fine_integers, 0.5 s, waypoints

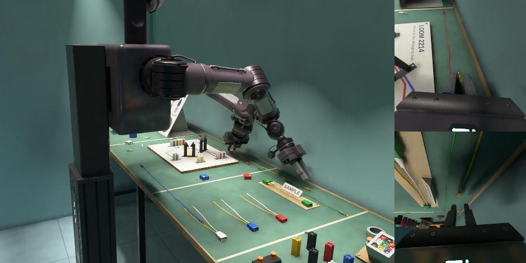R 619 -249 52, 18 -68 -71, 96 26 0, 18. L 622 243 25, 21 67 -71, 95 -30 0, 18. Base. Camera -318 -1086 526, 47 84 -25, 87 -48 2
61894,-24914,5168,14876,19469,-6144,1776,62227,24261,2546,-20557,-15044,-8525,1808,0,0,0

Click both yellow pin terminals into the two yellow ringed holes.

61813,-24945,5202,14874,19469,-6148,1776,62173,24262,1165,-20569,-15041,-8545,1808,16,-3,0
